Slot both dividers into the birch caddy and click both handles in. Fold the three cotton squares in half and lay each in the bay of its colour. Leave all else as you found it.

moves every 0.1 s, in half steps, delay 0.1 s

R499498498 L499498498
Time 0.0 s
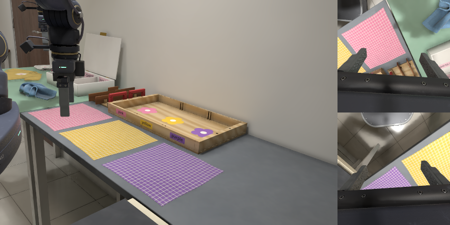C518 R439560428500600500478500598110e425450370 L381538549500600500479500598110e364447480

B502501504
B507503514
R499500498 B515506529
B523509543
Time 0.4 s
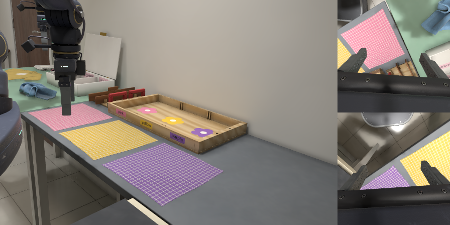C518 R440560430500600500476500597110e426450372 L378538551500600500476500597110e364447481

B529512556
L502500499 B533514564
B536516572
B539517578
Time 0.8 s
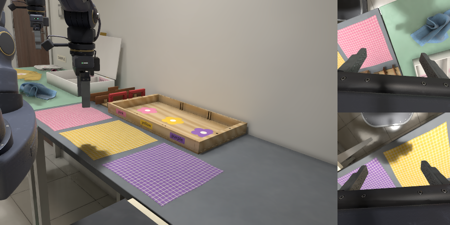C518 R445560453500600500458500591110e443450394 L362538559500600500458500591110e360447488

B540518579
B539517577
B536516571
B533514565
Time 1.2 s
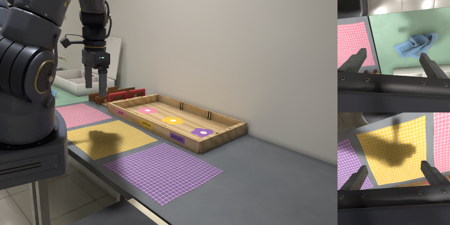C518 R446560480500600500439500580110e456450421 L342538566500600500440500580110e355447495

B527512553
B521509541
B514505526
B506502512
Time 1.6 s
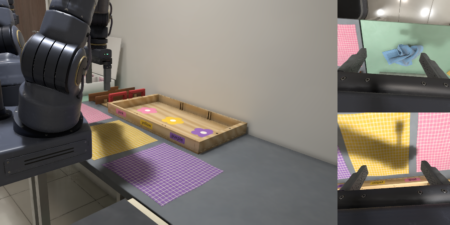C518 R443560494500600500431500572110e461450436 L330538567500600500431500572110e352447498

hold
hold
hold
hold
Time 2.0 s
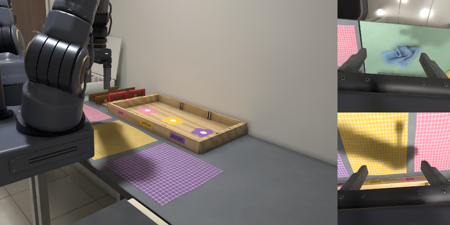C518 R443560495500600500430500571110e461450438 L329538567500600500430500571110e351447499

hold
hold
hold
R517500481502500499460 L524506503502500499460
R538500461504500498460 L553514510502500499460
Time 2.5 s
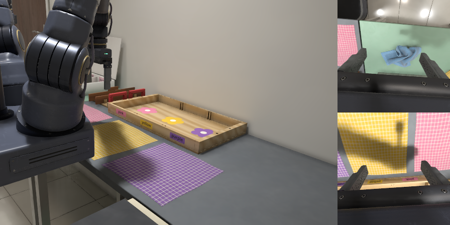C518 R443560495500600500430500571110e462450437 L329538567500600500430500571110e351447499

R559500441504500495460 L585520513502500499460
R571500429504500495500 L601524518503500496460
R579502423506500494460 L610530522504500495460
R578502421506500494460 L610530522503500496460
